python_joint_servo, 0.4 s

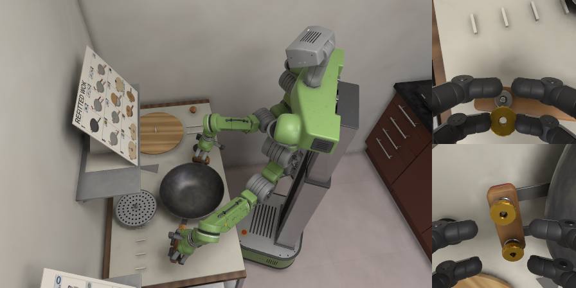R joints -44 -13 85 46 48 -143 11, 432 94 119, 19 -1 -98, 7 100 0, 41, tips 19 -29 131, 18 28 131, -18 28 131, -18 -28 131. L joints 64 -26 95 43 61 -109 77, 390 578 122, 54 11 -84, 19 -98 0, 6, tips 18 13 127, 18 -9 126, -18 -18 129, -18 17 129. Torso joints 668. Base. Camera 133 952 1327, 16 -61 -78, -96 -29 2
right.servo_j([-0.767, -0.218, 1.477, 0.809, 0.832, -2.496, 0.184])
right.gripper.move(0.041)
right.move_thumb(0.019, -0.029, 0.131)
right.move_index(0.018, 0.028, 0.131)
right.move_middle(-0.018, 0.028, 0.131)
right.move_ring(-0.018, -0.028, 0.131)
left.servo_j([1.113, -0.455, 1.653, 0.748, 1.064, -1.906, 1.350])
left.gripper.move(0.006)
left.move_thumb(0.018, 0.013, 0.127)
left.move_index(0.018, -0.009, 0.126)
left.move_middle(-0.018, -0.018, 0.129)
left.move_ring(-0.018, 0.017, 0.129)
torso.move(0.668)
base.move(0.000, 0.000, 0.000)

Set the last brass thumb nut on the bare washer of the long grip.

right.gripper.move(0.040)
right.move_thumb(0.018, -0.028, 0.131)
left.servo_j([1.101, -0.441, 1.641, 0.741, 1.050, -1.894, 1.352])
left.move_middle(-0.018, -0.008, 0.125)
left.move_ring(-0.018, 0.010, 0.126)
